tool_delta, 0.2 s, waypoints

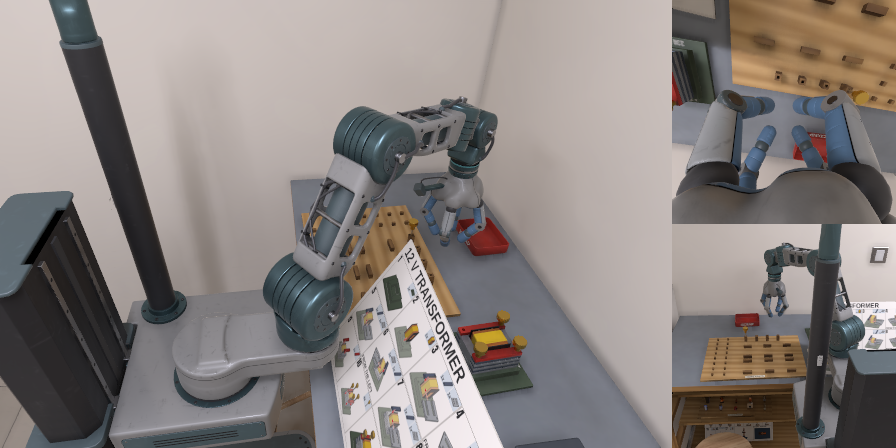R 270 613 794, 0 100 0, 43 0 90, 40, tips 0 -30 157, 29 0 157, 0 29 157, -29 0 157. Base. Camera 764, 1 60 80, 100 -2 0

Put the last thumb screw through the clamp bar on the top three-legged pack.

R544547507499499496499t500499500i501500500m500500500r500500500 B500500500
